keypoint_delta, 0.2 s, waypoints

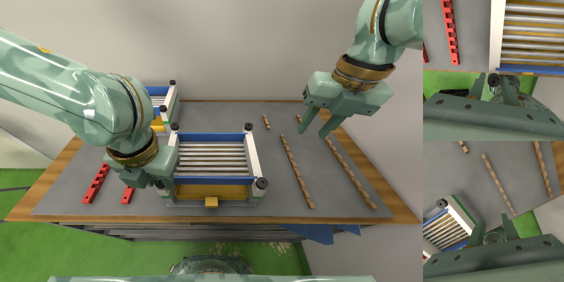R 239 239 233, 0 100 0, 95 0 -31, 36. L -119 312 136, 0 100 0, 98 0 -18, 35. Base. Head 0 50. Camera 456, 0 77 64, 100 0 0

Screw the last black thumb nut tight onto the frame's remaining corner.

R500500500 L500499500501500505500500495 B500500500
